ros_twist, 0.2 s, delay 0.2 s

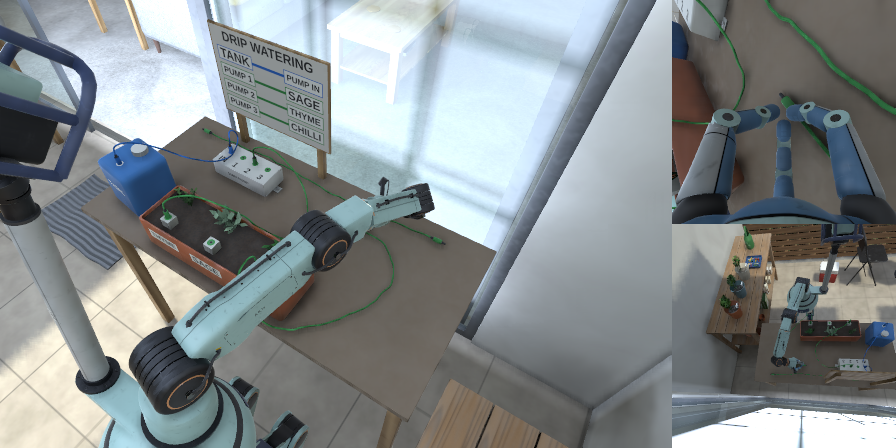R 622 6 820, -7 72 -69, 6 -69 -72, 9, tips 0 -14 144, 10 6 143, -11 6 143. Base. Camera -136 -432 1855, 53 35 -77, 55 -83 0

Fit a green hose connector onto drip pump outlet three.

twist: {linear: {x: 0.000, y: 0.015, z: -0.039}, angular: {x: 0.00, y: 0.00, z: 0.00}}
gripper: {position: 0.022}
thumb: {thumb_x: 0.000, thumb_y: 0.000, thumb_z: 0.000}
index: {index_x: 0.000, index_y: 0.000, index_z: 0.000}
middle: {middle_x: 0.000, middle_y: 0.000, middle_z: 0.000}
cmd_vel: {linear: {x: 0.000, y: 0.000}, angular: {z: 0.00}}
